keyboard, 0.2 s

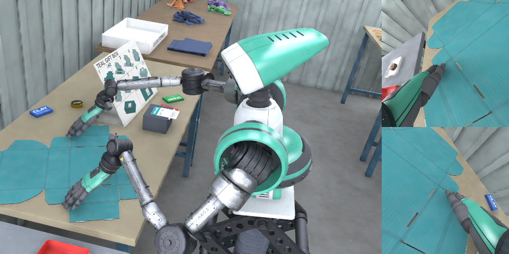R -295 872 1360, 20 98 5, -95 20 -22, 29, tips 56 104 74, 27 144 97, 5 153 102, -18 145 98, -40 123 85. L -200 873 979, 20 98 5, 95 -20 23, 29, tips 55 -104 74, 27 -143 96, 4 -153 102, -18 -145 97, -39 -120 89. Base. Camera 1683, 6 50 86, 99 -12 0

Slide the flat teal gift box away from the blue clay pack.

R> x2 middle -1 0 -1 L> x15 B -8 0 0.0
